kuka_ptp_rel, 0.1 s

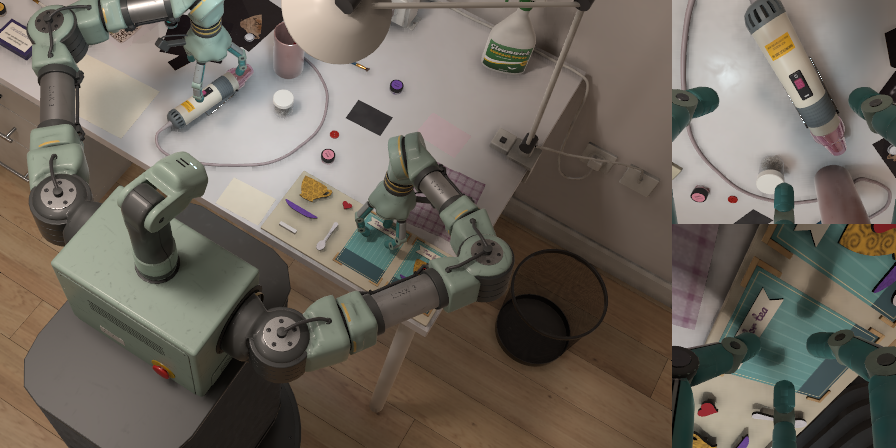R joints 91 39 -102 101 -113 103 27, 456 -199 42, -20 -1 -98, -98 -3 20, 41, tips 0 -28 146, 24 14 146, -25 15 147. L joints 90 46 -81 94 -132 123 81, 525 275 138, 0 0 -100, 26 97 0, 105, tips 0 61 147, 53 -30 147, -53 -30 146. Torso joints 255. Base. Camera -383 -464 1678, 43 19 -88, 53 -85 8

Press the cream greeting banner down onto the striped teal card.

R: PTP_REL {A1 -0.38, A2 -0.07, A3 -0.04, A4 -0.10, A5 -0.18, A6 -0.31, A7 0.13}
R: GRIP(41.3)
L: GRIP(104.8)
